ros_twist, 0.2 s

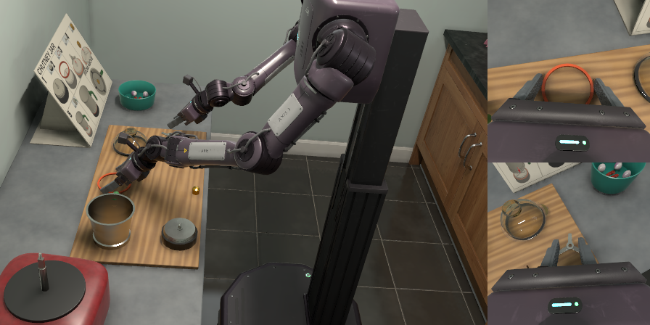R 458 -267 75, 63 -27 -73, -39 -92 0, 34. L 617 -7 28, 67 -18 -72, -26 -97 0, 96. Base. Camera 364 1357 1148, -7 -80 -60, -99 1 10

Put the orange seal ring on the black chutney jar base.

right_twist: {linear: {x: 0.002, y: -0.001, z: -0.002}, angular: {x: 0.00, y: 0.00, z: 0.00}}
right_gripper: {position: 0.034}
left_twist: {linear: {x: -0.008, y: 0.000, z: 0.171}, angular: {x: 0.00, y: 0.00, z: 0.00}}
left_gripper: {position: 0.091}
cmd_vel: {linear: {x: 0.000, y: 0.000}, angular: {z: 0.00}}
